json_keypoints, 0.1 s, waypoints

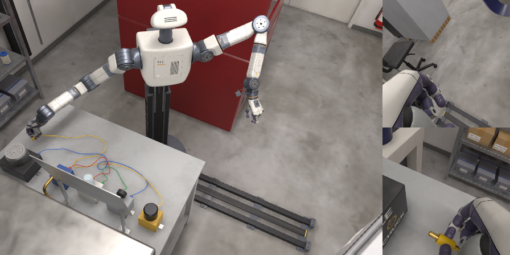R 167 -790 54, 36 -8 -93, -62 -76 -18, 0, tips 18 36 105, 18 57 108, 7 45 62, -11 43 56, -22 42 50. L 417 434 232, 3 -9 -100, -96 -27 0, 14, tips 18 -27 107, 17 -68 108, 7 -44 75, -10 -40 66, -22 -39 60. Base. Camera 1480 -372 1681, -58 24 -78, 27 96 9
{"right": {"points": [123.6, -780.0, 165.1, 173.4, -782.3, 55.5, 160.9, -797.7, 52.0], "thumb": [18.0, 36.1, 105.4], "index": [18.4, 57.3, 107.8], "middle": [6.8, 45.1, 62.3], "ring": [-10.5, 42.9, 56.1], "little": [-22.0, 42.0, 50.4]}, "left": {"points": [413.7, 444.9, 351.4, 400.4, 429.9, 231.9, 433.1, 438.9, 232.0], "thumb": [17.6, -26.7, 106.7], "index": [17.1, -67.6, 108.1], "middle": [6.6, -43.9, 74.5], "ring": [-10.1, -40.0, 65.9], "little": [-21.6, -38.8, 59.7]}, "base": [0.0, 0.0, 0.000]}

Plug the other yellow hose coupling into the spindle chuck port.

{"right": {"points": [144.5, -796.1, 160.9, 186.3, -791.1, 48.1, 173.4, -807.0, 44.5], "thumb": [20.8, 59.0, 90.2], "index": [24.8, 33.3, 87.9], "middle": [6.8, 44.3, 62.9], "ring": [-9.8, 42.3, 55.8], "little": [-21.7, 42.0, 50.4]}, "left": {"points": [413.9, 444.8, 351.2, 400.7, 429.9, 231.7, 433.0, 439.0, 231.7], "thumb": [17.7, -26.8, 106.7], "index": [17.1, -68.3, 108.0], "middle": [6.6, -44.0, 74.6], "ring": [-10.1, -40.1, 65.1], "little": [-21.1, -39.3, 59.3]}, "base": [0.2, 0.4, 0.000]}
